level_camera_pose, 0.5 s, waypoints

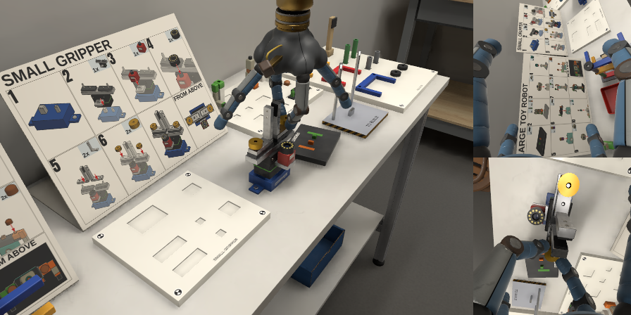R 94 412 718, 0 100 0, -31 0 95, 21, tips 0 -20 179, 138 0 164, 1 21 178, -133 0 168. L -342 201 161, 9 50 86, 96 19 -21, 195, tips 0 110 179, 110 0 179, 0 -110 179, -110 0 179. Camera 1387, -1 58 81, 100 1 0
R523603430500600500469500595021t500500500i500500500m500500500r500500500 L414550290509550586596519479195t500500500i500500500m500500500r500500500

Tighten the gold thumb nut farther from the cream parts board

R524603430500600499459500591024t500498500m500501500 L415550290509550586596519479195
